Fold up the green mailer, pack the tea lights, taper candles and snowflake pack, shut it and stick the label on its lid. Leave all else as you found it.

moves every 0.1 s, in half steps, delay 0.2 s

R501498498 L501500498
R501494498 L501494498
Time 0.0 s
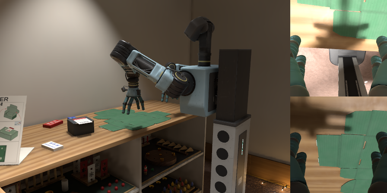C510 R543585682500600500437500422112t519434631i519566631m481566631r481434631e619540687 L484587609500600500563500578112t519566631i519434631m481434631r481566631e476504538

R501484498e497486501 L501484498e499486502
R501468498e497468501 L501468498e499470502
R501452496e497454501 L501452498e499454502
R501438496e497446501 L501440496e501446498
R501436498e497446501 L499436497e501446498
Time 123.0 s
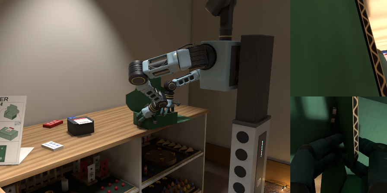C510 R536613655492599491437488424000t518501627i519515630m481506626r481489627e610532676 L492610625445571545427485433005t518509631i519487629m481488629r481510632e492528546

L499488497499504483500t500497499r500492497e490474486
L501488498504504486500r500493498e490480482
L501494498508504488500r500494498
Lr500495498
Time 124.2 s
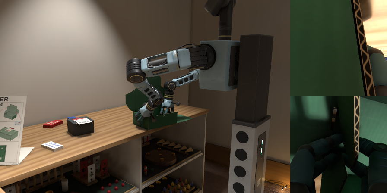C510 R536613655492599492437489423000t518501627i519515630m481506626r481490627e610532676 L492609625453575547425494434006t518509631i519487630m481486629r481508632e490525542

L498526499
L498528499512502508500i500501499
L497530498
L496528499
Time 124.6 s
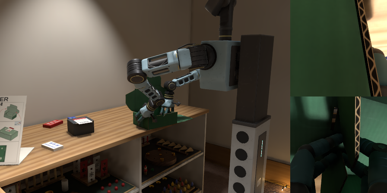C510 R536613655492599491437488424000t518501627i519515630m481506626r481490627e610532676 L492609625452574547425494434007t518510631i519487630m481486630r481509632e491525543

hold
hold
hold
hold
L496522499t500498499r500496498
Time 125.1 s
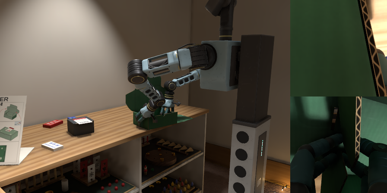C510 R536613655492599491437488424000t518501627i519515630m481507626r481490627e610532676 L492610625451574546426493433007t518510631i519487629m481486630r481510632e491526543

L496518499511504505500t500499500i500500501r500499500
L497512498509504504500t500502500i500498500m500498500r500502500
L497506498508502503500t500504500i500495500m500495500r500504500
L497500498506502502500t500510499i500491500m500491500r500512498
L497494498503502502500t501510499i500494501m500495500r500512498
L498490499502500501500t501506500i500497501m500498501r500507499
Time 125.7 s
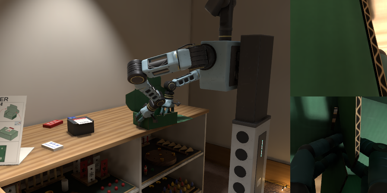C510 R536613655492599491437488424000t518501627i519515630m481507627r481490627e610532676 L492610626452575546426493433014t518514632i519484630m481483630r481514633e491526543

L498488499498500496500t501501500i500499501r500501500
L501492498489500488500t500499500
L502496497478502478500
L505500496473502472500e498466518
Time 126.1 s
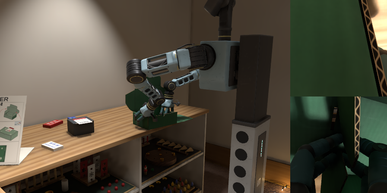C510 R536613655492599491437488423000t518501627i519515630m481507627r481490627e610532676 L492609625452575545426493433027t519522631i519479631m481479631r481522631e491525543

L505500496469502467500
L505502496467502466500
L504502498467502466500
L502502497467502466500i500502500
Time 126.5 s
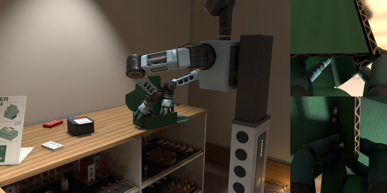C510 R536613655492599491437488423000t518501627i519515630m481507627r481490627e610532676 L493609624467589531424495435027t518521631i519478631m481479631r481521631e490520545

L504502498469502467500
L502502497469502467500
L505504496470502469500
L504502498478502476500i500502499m500500499
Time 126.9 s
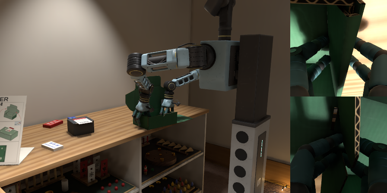C510 R536613655492599491437488424000t518501627i519515630m481507627r481490627e610532676 L494609624486598513423498436026t518521631i519479631m481479631r481521631e491518549

L506502499486500486500i500501499
L503500499493500493500
Li500499500
hold
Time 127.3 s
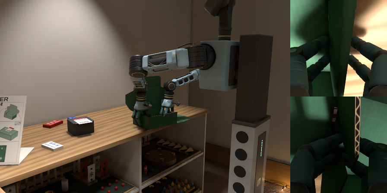C510 R536613655492599491437488423000t518501627i519515630m481507627r481490627e610532676 L494610623499600501422500437025t518521631i519480631m481479631r481521631e493520554

hold
Lm500501500
hold
L498500499506500506500t500497499i500504499m500503499r500495498
L497498501514500512500t500490497i500516495m500515495r500483494
L496496502524500518500t500482493i500528488m500528488r500471487
L494494501530500524500t500479489i500533481m500533482r500468481
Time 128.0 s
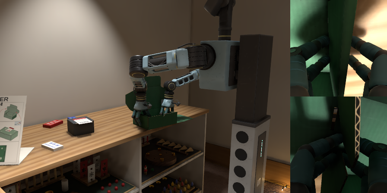C510 R536613655492599491437488424000t518501627i519515630m481507627r481490627e610532676 L494610623500600500422500437026t518521631i519479631m481478631r481521631e493520554

L495494504533502526500t500488494i500519489m500520490r500478488e486482467
L495494504536502529500t500496499i500509496m500511495r500488494
L495492504539502528500t500502502i500500501m500502499r500497499
L493492503539500528500t500504503i500497502m500500499r500500499
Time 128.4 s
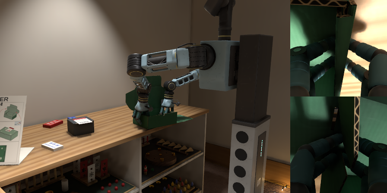C510 R536613655492599491437488424000t518501627i519515630m481507626r481490627e610532676 L493609624487598516422499437003t518510627i519491627m481489628r481509628e491518549

L493494503539500528500i500497502m500499500r500501500
L493494503536502529500t500503501i500497501m500499500r500503501
L496496502531502525500t500503502i500493503m500496503r500509504
L494496501524500518500i500493503m500496503r500508503
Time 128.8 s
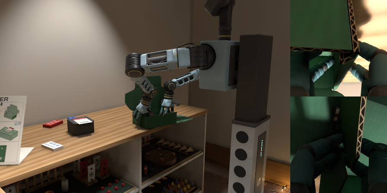C510 R535613655492599492436488424000t518501627i519515630m481507627r481490627e610532676 L491608625471588536422500437010t518514629i519488629m481486629r481510628e489519543

Lt500502501m500496503r500505502
L498498499507500504500i500497501
L500498500
Lm500501500
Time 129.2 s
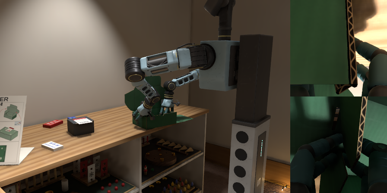C510 R535613655492599492436488424000t518501627i519515630m481507627r481490627e610532676 L490607626461578549422500438020t518517631i519481632m481481632r481517631e489523538

L500500500i500501500m500502499
R501500498500500500500 L501500498i500502500m500503499
Li500503500
Li500504499m500503499
Lm500503498
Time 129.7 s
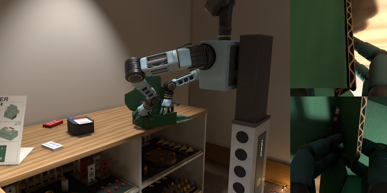C510 R535613655492599492436488424000t518501627i519515630m481507627r481490627e610532676 L490607626461577550422500438022t518518631i519479632m481480632r481517631e489523538

Li500504499m500503498
Li500504499
L500498500m500503499
R503502499 Li500503499
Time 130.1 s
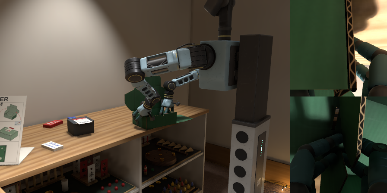C510 R535613655492599492436488424000t518501627i519515630m481507627r481490627e610532676 L490607626461577550422500438020t518518631i519481632m481482631r481517631e489523538

R503504499500498500500
R506506499 L498500499502500501500i500503499
L497500498
R506506499499498497500 Li500502499
R504506498 Li500502499
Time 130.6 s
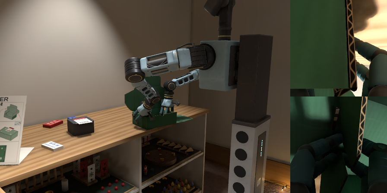C510 R535613655492599491436488424000t518501627i519515630m481507627r481490627e610532676 L490607626461577550422500438019t518518631i519482631m481483631r481517631e489523538

L499498497
R504506498500498500500 Lm500502500
Li500501499
hold
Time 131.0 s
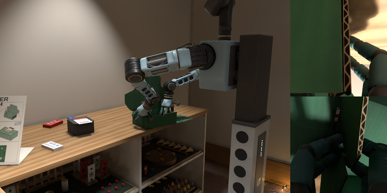C510 R536613655493599491437489423000t518501627i519515630m481507627r481490627e610532676 L490607626460577551421500438018t518518631i519483631m481482631r481517631e489523538

hold
Lt500509500i500491500m500491500r500496500
Li500486502m500490500
Li500485502m500490500r500497500
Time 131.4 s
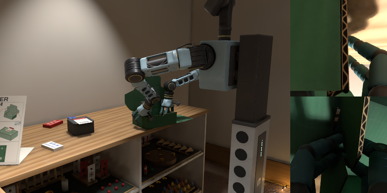C510 R536613655492599491437488423000t518501627i519515630m481507627r481490627e610532676 L490607626460577551421500438019t518518631i519483630m481482631r481517631e489523537

Li500485501m500490500
Li500485500m500490500
Li500485500m500493500
Li500485499
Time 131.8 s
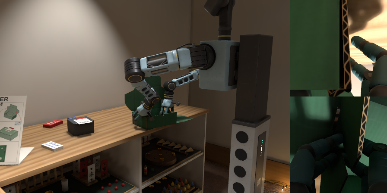C510 R536613655492599491437488423000t518501627i519515630m481507627r481490627e610532676 L490607626460577551422500438046t518527631i519464632m481470631r481514631e489523537

Li500485498m500499500
Li500485497
Li500485496
Li500485495
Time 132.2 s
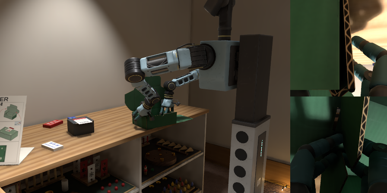C510 R536613655492599491437488423000t518501627i519515630m481507627r481490627e610532676 L490607626460577551422500438064t518527631i519447631m481464631r481514631e489523537

Li500486495m500501500
Li500489495m500502499
Li500493497
L500496500500502500500i500495498
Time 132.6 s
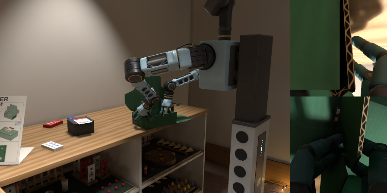C510 R536613655492599491437488423000t518501627i519515630m481507627r481490627e610532676 L490607626460577551422500438081t518527631i519430626m481464631r481514631e489523537

L497490501500504500500m500502500
L494486498500506500500i500497499
L492486497500508500500i500497499m500502501
L490490493i500497499
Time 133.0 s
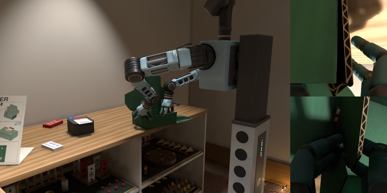C510 R536613655492599491437488423000t518501627i519515630m481507627r481490627e610532676 L489606626461577551421500439087t518527631i519423624m481465631r481514631e489523537

L487494491i500497499m500503501
L485496490i500497499
L487498491i500497499m500506500
L491498492i500497498m500508500
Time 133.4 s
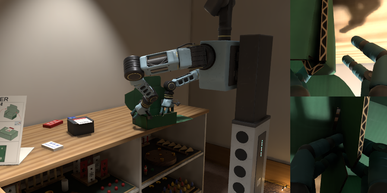C510 R536613655492599491437488423000t518501627i519515630m481507627r481490627e610532676 L488605625463577552419500442091t518527631i519420622m481462632r481514631e488521535

Li500496498m500508500
hold
L498500499i500497498m500508500
Li500497498m500508500
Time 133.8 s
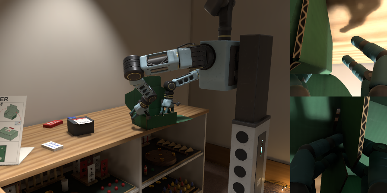C510 R536613655492599491437488423000t518501627i519515630m481507627r481490627e610532676 L486604624463577552418500442094t518527631i519416621m481461632r481514631e488521533

Li500497498
L498500499497500498500
L498502499493500496500i500497498m500507500
L498504499488500492500
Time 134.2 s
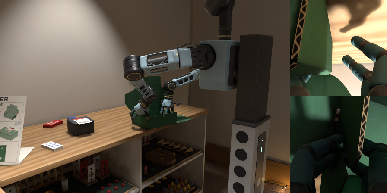C510 R536613655492599491437488423000t518501627i519515630m481507627r481490627e610532676 L486605624463577552418500442098t518527631i519413618m481461632r481514631e488521533

L499506497485498490500i500497498
L501506498483498489500i500498498m500505499
L501506498483500489500m500504499
L501506498483500489500m500502499
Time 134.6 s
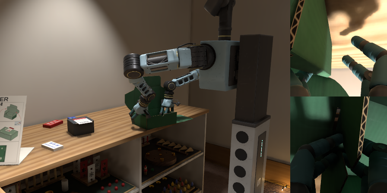C510 R536613655492599491437488423000t518501627i519515630m481507627r481490627e610532676 L486605624467582547418500442101t518527631i519409616m481463632r481514631e488519535

L501506498487500491500m500503499
hold
Lm500505499
L500500500498500499500m500507500
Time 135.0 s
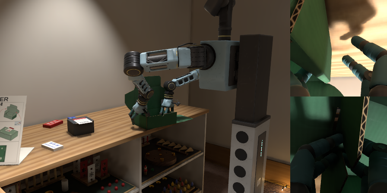C510 R536613655492599491437488423000t518501627i519515630m481507627r481490627e610532676 L486607623472588540419500442102t518527631i519409615m481462631r481514631e488516539

Lm500508500
hold
Lm500507500
Lm500506499
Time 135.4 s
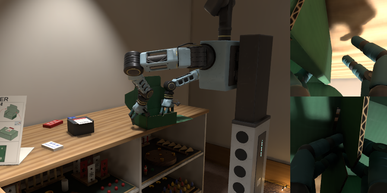C510 R536613655492599491437488423000t518501627i519515630m481507627r481490627e610532676 L486607623473588539418500442101t518527631i519409615m481465631r481514631e488516539

Lm500505499
Li500500501m500502500r500495500
Lm500499500r500492497
Li500499500m500506500
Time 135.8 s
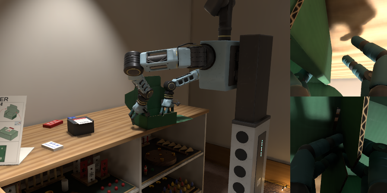C510 R536613655492599491437488423000t518501627i519515630m481507627r481490627e610532676 L486607623473588539418500442102t518527631i519409615m481466631r481514631e488516539

Lm500506500r500493497
Li500498498r500493497
Li500498498r500493497
Li500498498m500505500r500493496
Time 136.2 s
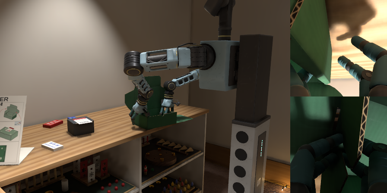C510 R536613655492599491437488423000t518501627i519515630m481507627r481490627e610532676 L486607623473588539418500442103t518527631i519408615m481466632r481505628e488516539

Li500498498r500493496
Lr500493496
Lr500493496
Lr500494496
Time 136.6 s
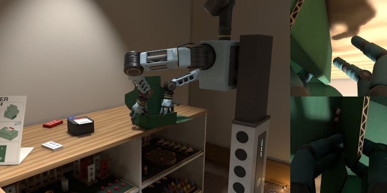C510 R536613655492599491437488423000t518501627i519515630m481507627r481490627e610532676 L486607623473588539418500442104t518527631i519406613m481466632r481498625e488516539

Lr500495496
hold
Lr500498497
Lr500497497
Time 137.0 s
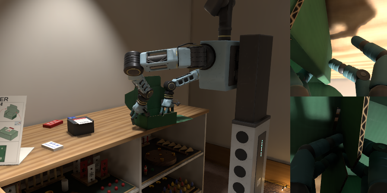C510 R536613655492599491437488423000t518501627i519515630m481507627r481490627e610532676 L486607623473588539418500442105t518527631i519405613m481466632r481491620e488516539

L501502498r500496497
L501508498r500496496
L501512498r500496496
L503514499501500503500
